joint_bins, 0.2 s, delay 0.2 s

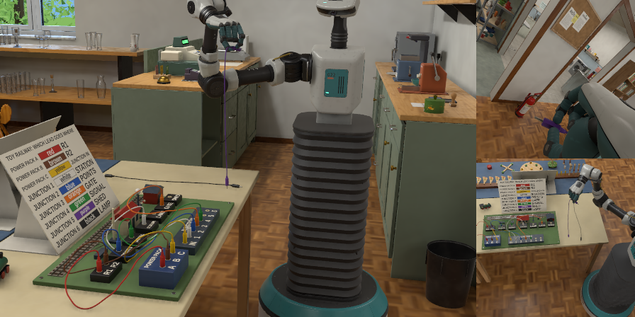R joints 70 56 102 103 -100 -7, 457 -327 1271, 24 32 -92, 57 71 40, 1, tips 19 35 107, 20 56 108, 7 45 63, -10 43 56, -22 41 51. Torso joints 294. Base. Camera 2286 25 1416, -95 -17 -26, -19 98 2

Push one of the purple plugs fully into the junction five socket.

128 130 129 130 129 129 1 128 128 128 128 128 128 128 128 128 128 128 128 128 128 128 128 146 127 128
